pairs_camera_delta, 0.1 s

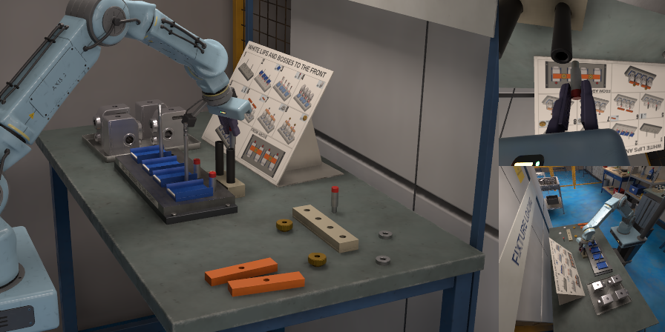R -48 -88 1971, 26 77 59, -76 -22 61, 15. Base. Camera 707, 0 -94 -33

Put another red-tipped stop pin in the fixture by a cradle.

position x=-49 y=-2 z=+18 rotation rx=+0.0 ry=-2.9 rz=-1.0 grip=-15
